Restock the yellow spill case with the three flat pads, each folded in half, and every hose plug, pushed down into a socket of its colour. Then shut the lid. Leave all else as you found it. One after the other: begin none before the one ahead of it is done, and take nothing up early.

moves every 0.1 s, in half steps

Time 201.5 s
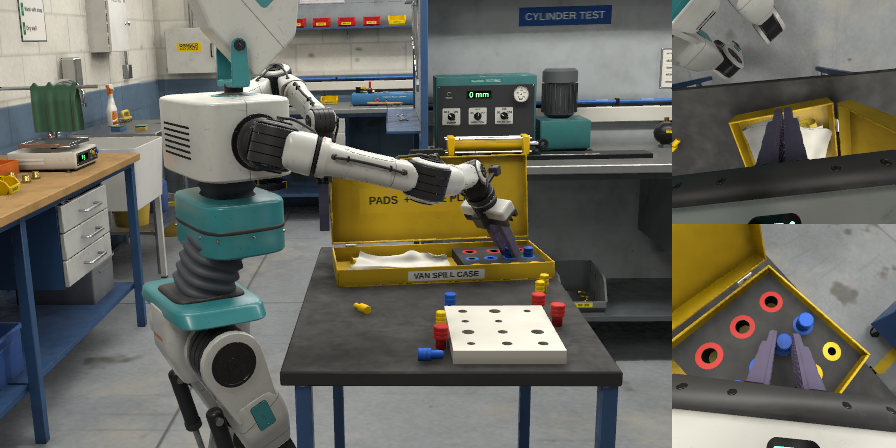C513 R608637746545581538565500424022e547574653 L492618741500600500499500600003e461531806

hold
R500532500
R500526498
R500520498
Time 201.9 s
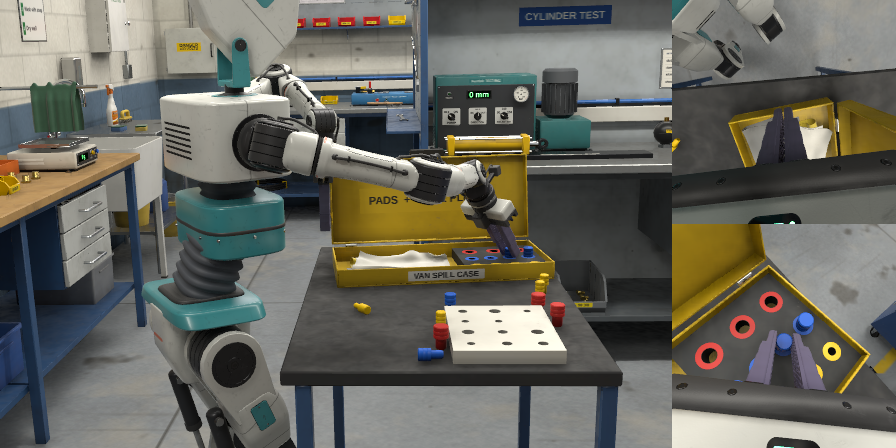C513 R608637746545581538565500424022e548574653 L492619741500600500499500600003e461531806

R498514498
R498508498
R498502498
R498500498
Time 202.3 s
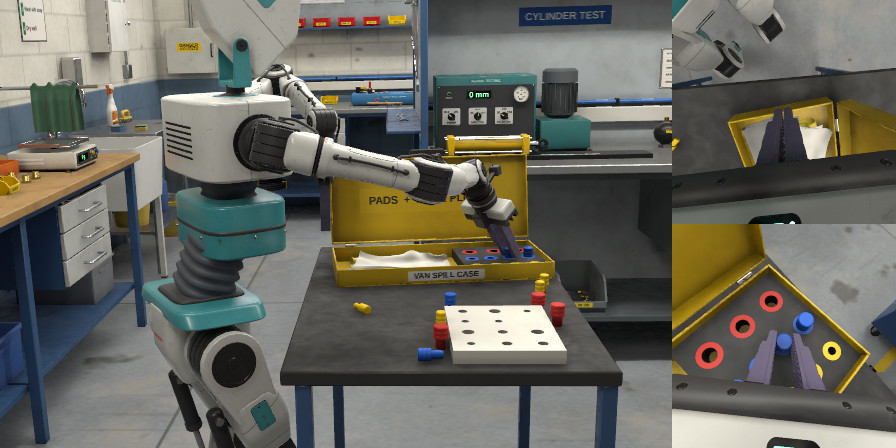C513 R608637746544582538565500424022e548573652 L492619741500600500499500600003e461531807

R498498500
hold
R498496500
hold
hold
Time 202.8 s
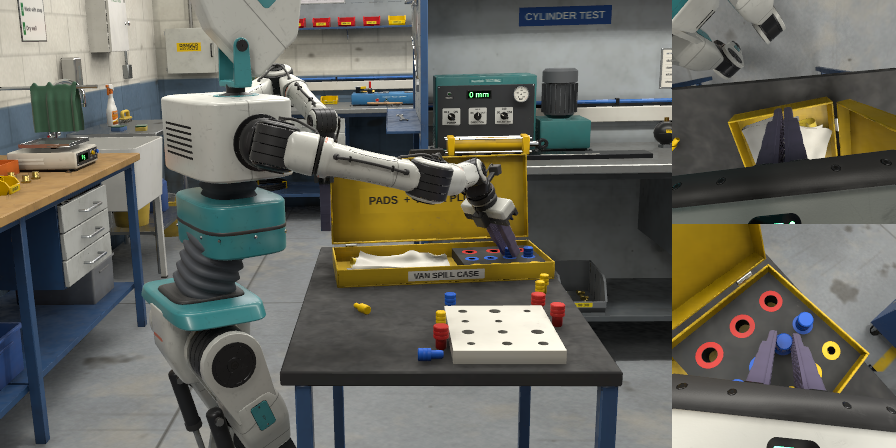C513 R608637746544582537565500424022e548573652 L492619741500600500499500600003e461531807

hold
hold
R498496500
hold
R498496500
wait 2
R498504500
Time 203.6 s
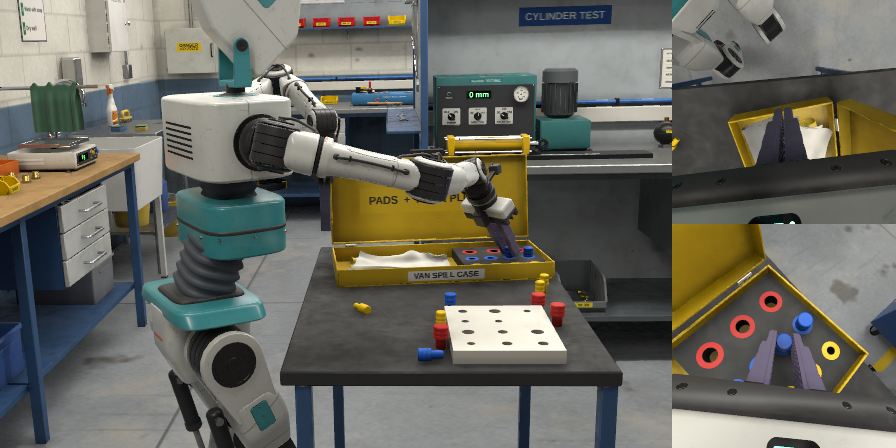C513 R608636746544582537565500424022e548573652 L492619741500600500499500600003e461531807

R498508500
hold
R498500500
hold
hold
